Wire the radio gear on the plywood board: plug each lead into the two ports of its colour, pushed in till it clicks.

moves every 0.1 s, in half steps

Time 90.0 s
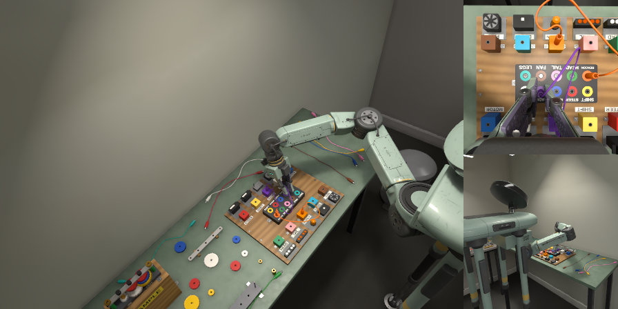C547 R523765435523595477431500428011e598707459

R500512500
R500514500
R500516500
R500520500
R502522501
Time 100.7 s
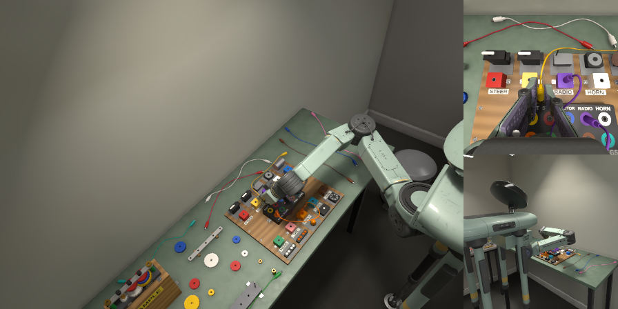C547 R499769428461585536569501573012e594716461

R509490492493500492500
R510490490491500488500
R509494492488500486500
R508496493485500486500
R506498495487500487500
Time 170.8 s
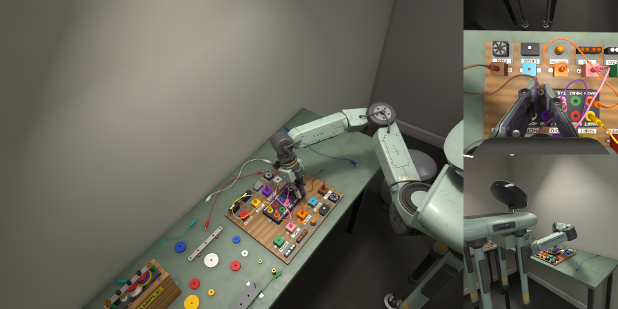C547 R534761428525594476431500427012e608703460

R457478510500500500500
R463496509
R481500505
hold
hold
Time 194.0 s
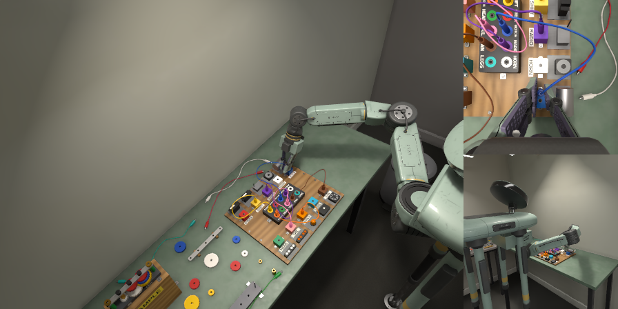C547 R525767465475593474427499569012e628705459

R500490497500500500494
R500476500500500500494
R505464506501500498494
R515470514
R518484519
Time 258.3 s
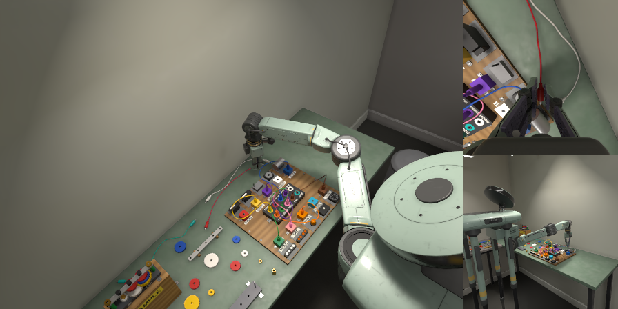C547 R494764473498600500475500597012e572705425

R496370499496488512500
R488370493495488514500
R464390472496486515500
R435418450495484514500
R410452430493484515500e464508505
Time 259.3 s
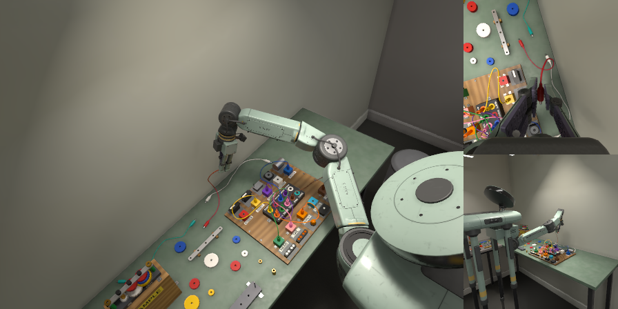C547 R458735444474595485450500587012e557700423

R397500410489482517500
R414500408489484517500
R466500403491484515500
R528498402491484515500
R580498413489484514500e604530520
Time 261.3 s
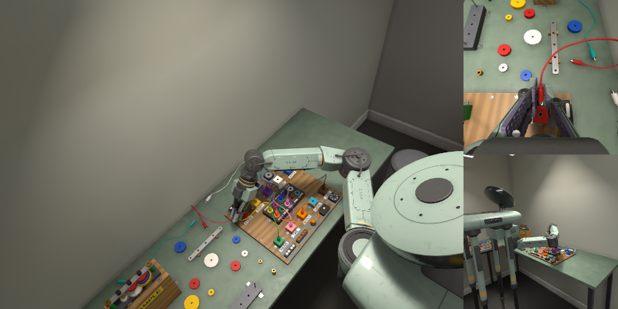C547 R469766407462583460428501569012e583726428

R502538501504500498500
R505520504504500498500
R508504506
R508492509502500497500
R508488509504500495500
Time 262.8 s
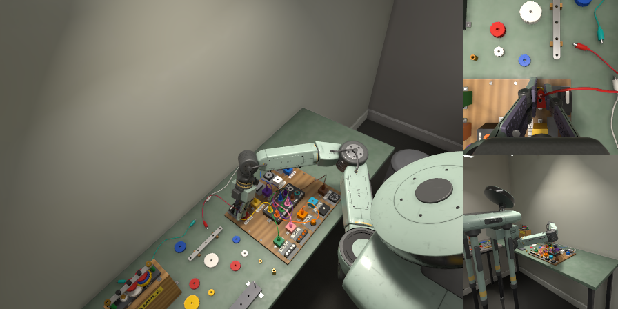C547 R473766411475593474428500569012e578716427

R500474500500500500494
R505464504500500500494
R513470515501500498500
R520486520
R515496514
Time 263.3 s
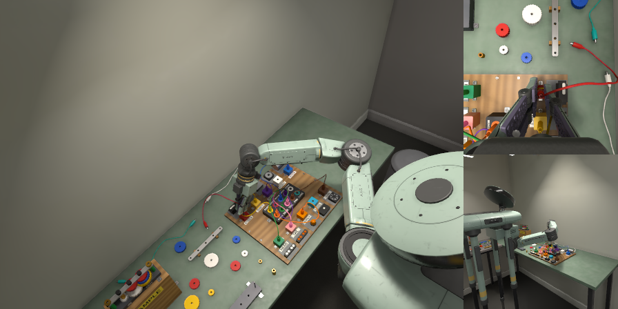C547 R475761414476594474428501569011e580713426

R506498505
hold
hold
hold
R501478498
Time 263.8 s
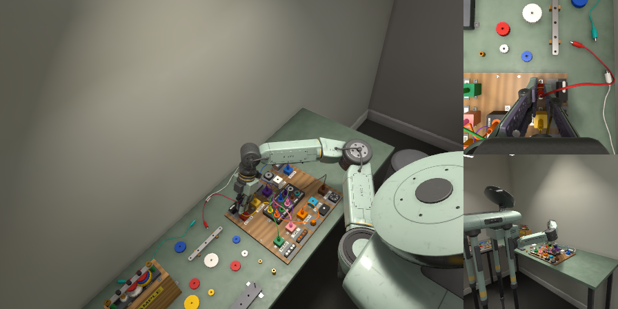C547 R476760414476594474428501569011e580713426

R502452497
R506436495
R506436495
R504444495
R502454497
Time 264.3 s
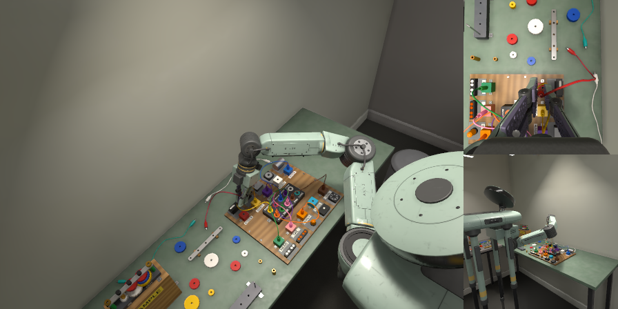C547 R477745413476594474428500569011e581706424

R502474497
hold
hold
hold
hold
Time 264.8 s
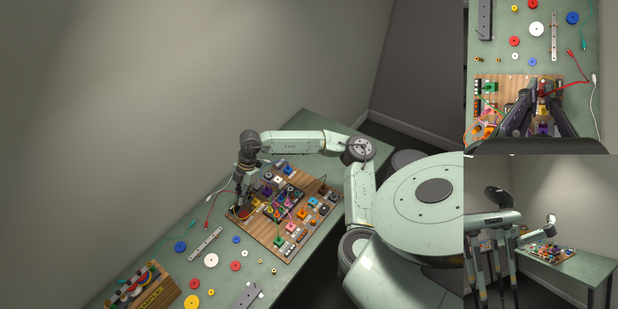C547 R477743413476594474428501569011e580704423

hold
R500526503
R499550504e505530509
R498568506
R497570508
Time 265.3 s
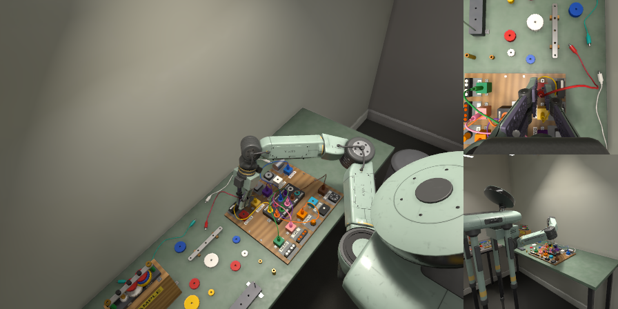C547 R477753414476594474428501569011e581709425

R494562508
R494546505
R495526504
hold
hold
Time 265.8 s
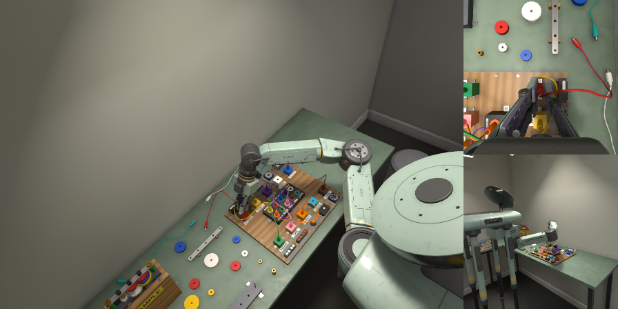C547 R476761414476594474428501569011e580713426

hold
hold
R500506497505500496500
R498512496509500495500
R498516496
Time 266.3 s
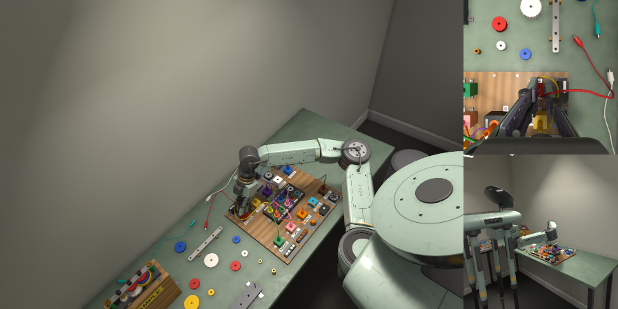C547 R475763414478595478428500569011e579712426

R500516497
R500514500
R500512500501500498500
R500510500
R500512500
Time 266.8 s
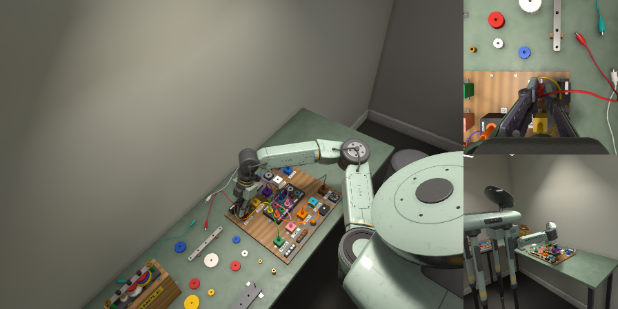C547 R475766414479595479428499569011e579712426

R500516500
R500520500
R498520499
R498522499
R497526500
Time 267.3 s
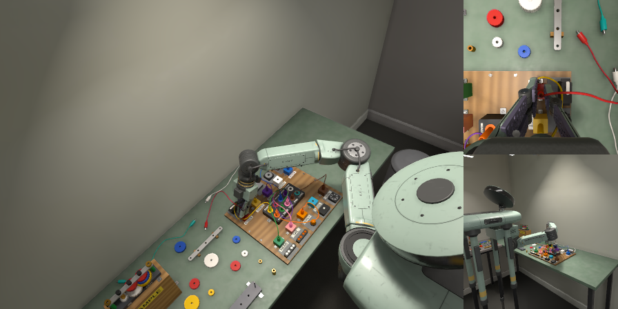C547 R476767414479595479428499569011e579712426

R497528500
R498524499
hold
hold
R498512499
R500504500498500499510
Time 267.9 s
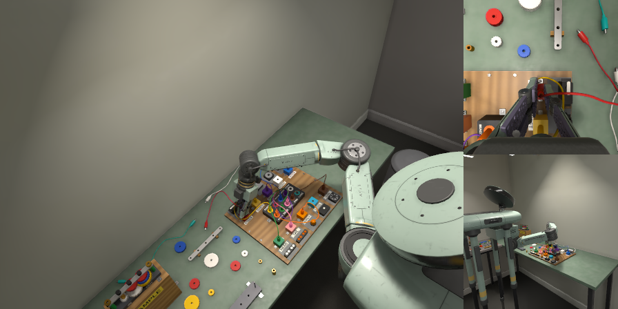C547 R476768414479595479428499569011e579713426

R500502500500500500506
hold
hold
R500494500
R500466500
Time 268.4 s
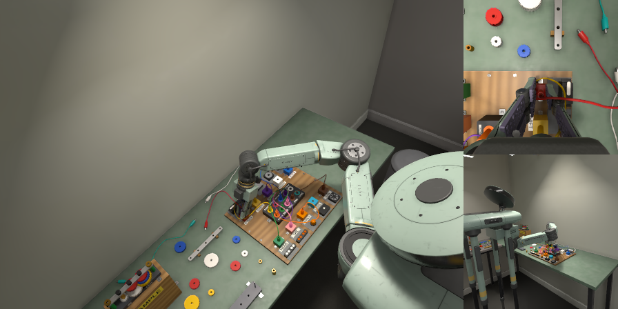C547 R476768414479595479428499569017e579713426

R500430500500500500506e495474494
R500396500502500497500e487452487
R501384506506502492500e478438483
R498384529510502490500e464450487
R495404559510502490500e454476497
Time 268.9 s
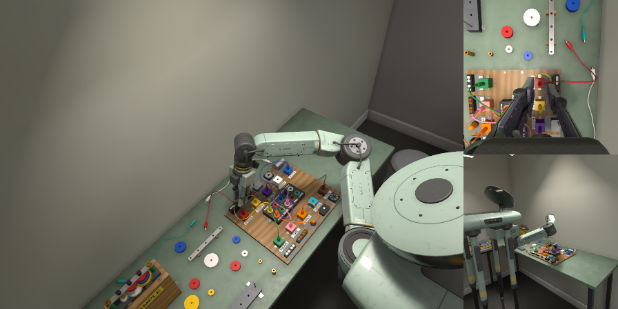C547 R476743416482597483429499570023e575701423

R492442595510502487500e450486499
R490474621513502487500e444488500
R490502631513502487500
R490520627511502489500
R492556605511504489500
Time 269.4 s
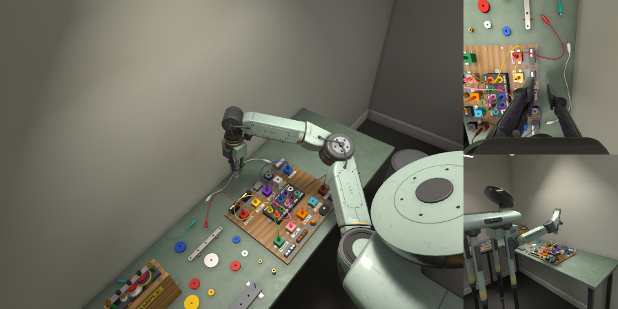C547 R473736444492599492430500571023e561700423

R496592578513504490500
R499612544513502490500
R499610517511500493500
R500590503506500495500
R502570501
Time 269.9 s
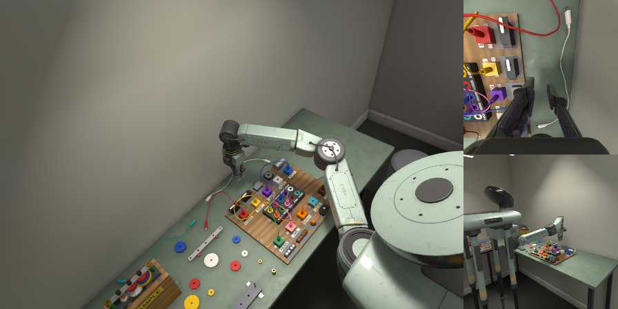C547 R473760455500600500431500572023e558708426

R500538500
hold
hold
hold
R510470490500494500500
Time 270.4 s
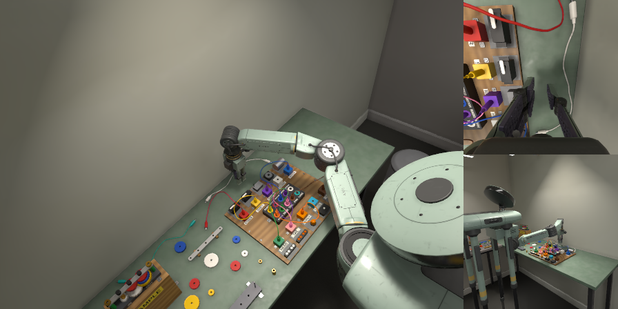C547 R473765455500600500431500572023e559710427

R519440479500484500500
R519426469502454501500
R509434462500424500500
R493454457498408499500
R480466454498406499500
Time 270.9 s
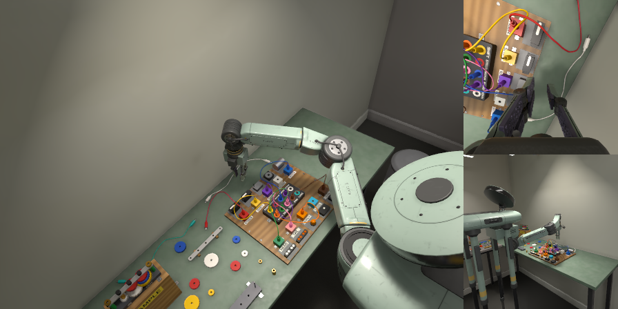C547 R475750447500600501406499533023e562704425

R468480453500404500500e473510502
R464490455500404500500e468514503
R465498457500406500500e465516503
R463498456500404500500
R463500459500406500500
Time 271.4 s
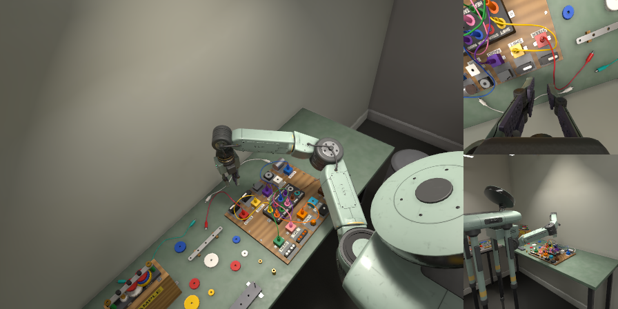C547 R467747435499600500413500451023e554707425

R462500461500404500500
R462502461500404500500
R464500462500406500500e468496493
R463500459500404500500e466484489
R465498460500406500500
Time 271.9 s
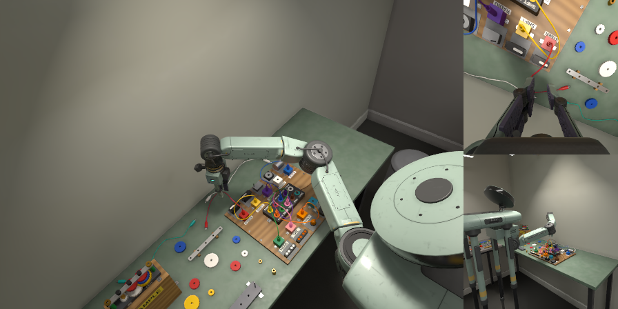C547 R457746425500600500479500402023e545707424

R463502459500404500500
R462504461500404500500
R461508462502406501500
R457512464502404501500e461504488
R456524471500406500500e463498486
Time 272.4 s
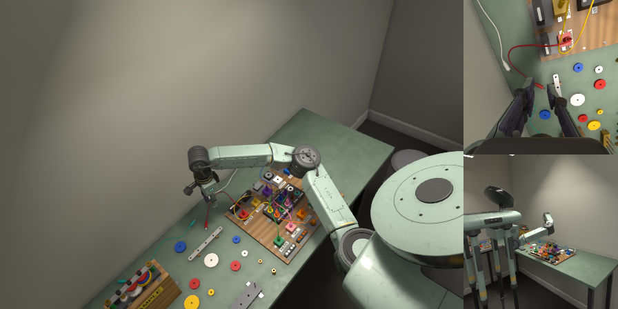C547 R447748415500600501560501420023e535709422

R458534480500406500500
R462550493500404500500
R467560507500408500500
R473562515500436500500
R479556517500464500500
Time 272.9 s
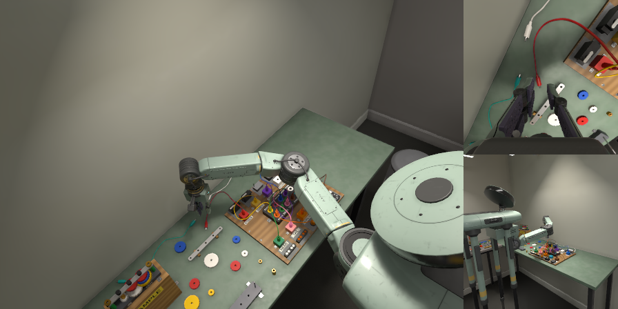C547 R438760414500600500599500484023e527716420

R489534511
R496512505
R500500500
hold
R501506498502498501497
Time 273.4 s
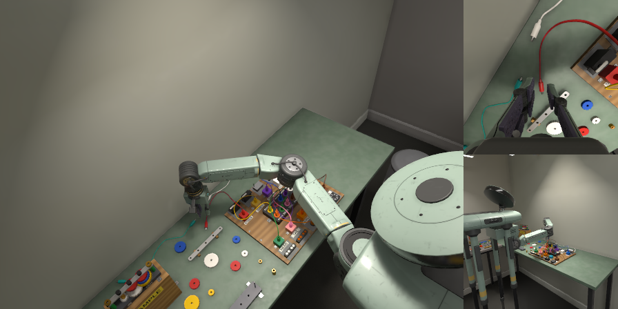C547 R436765415500600500599500489023e526718420

R500532490500488500500
R498562480500478500500
R496572482499482502500
R499560492
R501534498500498500500
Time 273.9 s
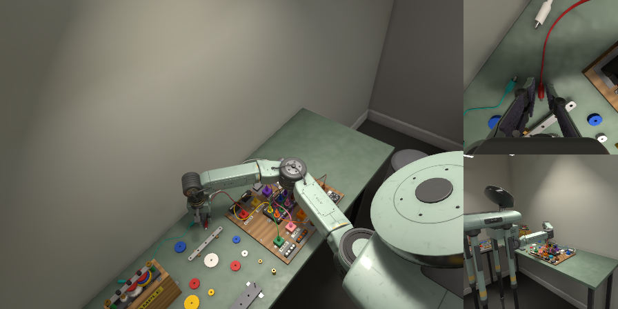C547 R436778412499600500600501500020e526725421

hold
hold
R500500500500500500489
hold
hold
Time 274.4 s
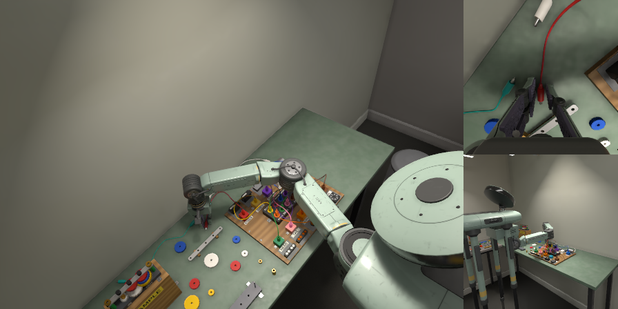C547 R436779412500600500600500501017e526725421

hold
hold
hold
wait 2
R500464500500504500500
R500424500500512500500
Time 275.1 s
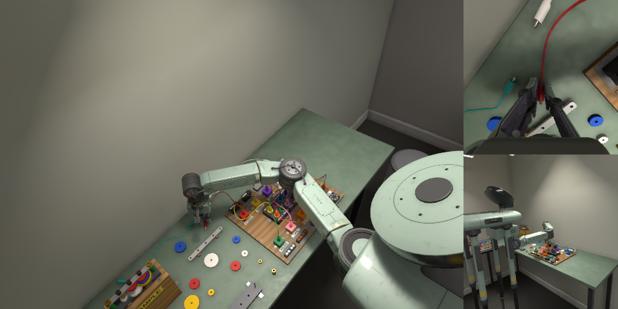C547 R436775412500600500600500499012e526724421

R500386500500526500500
R500372500498540499500
R499364502498550499500
R505368504500558500500
R535396514500562500500
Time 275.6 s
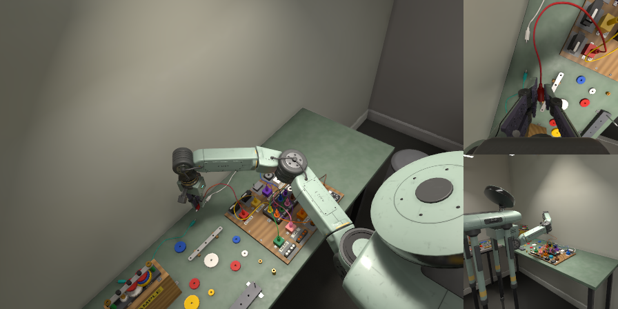C547 R437742412500600500591500459012e524707416

R571428529500566500500
R604462548500570500500
R619488552500570500500
R628502556498574499500
R631502556498576496500
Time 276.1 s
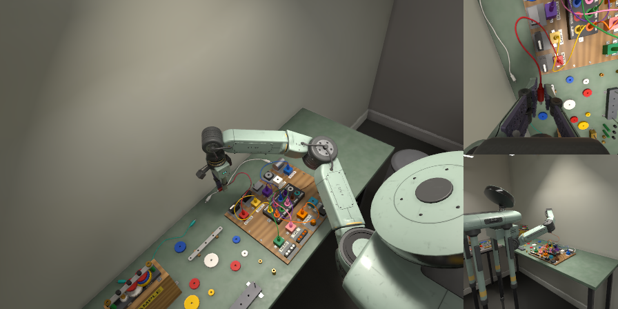C547 R465735425499600500549501413012e549700422

R630502555503574487500
R631502556506574476500
R631502556503572467500
R631502556501572460500
R631504553495568458500e533472483
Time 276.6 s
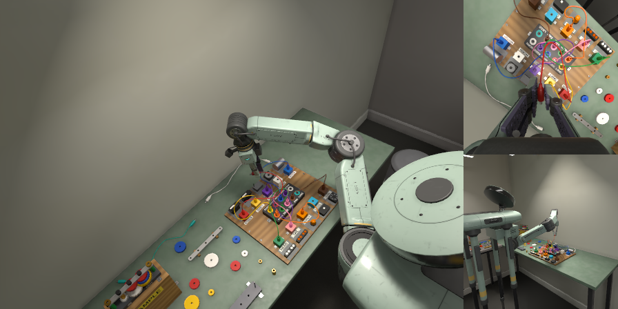C547 R498735439523597497487500401012e569694421

R631508553492568458500e528456474
R622532549487564462500e520464478
R605560541486560466500e509488492
R564592525485550473500e496526515
R529604512486542479500e488550529
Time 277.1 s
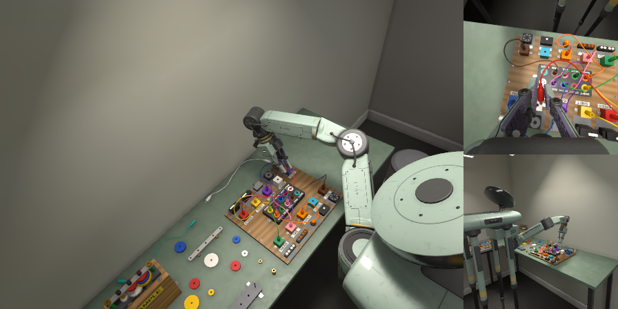C547 R522749448541585468439500421012e574690418

R509594502490528487500
R503574500493516492500
R498538499
hold
hold
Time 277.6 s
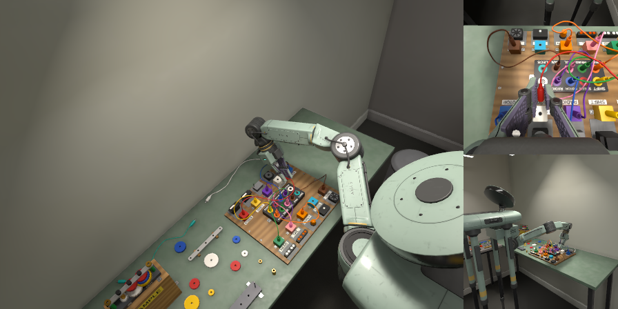C547 R523761448541582460430500428012e572699423

hold
R502518501503500502500
R503538500505500504500
R501544498505500504500
R500536500505498504500
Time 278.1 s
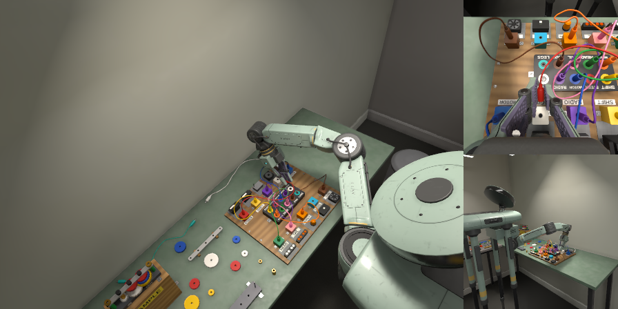C547 R523768448540584462431500428012e573701423

R496520505
R494504508
R491492508503500502500
R491488508505500506500
R490488510508500509500
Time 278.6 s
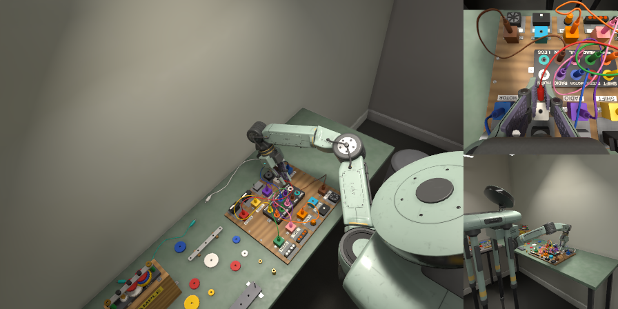C547 R521768450537586465431500428012e574701423

R490490510510500510500
R491494508511500511500
R492496507512500514500
R494498505512500514500
R496498502511500511500
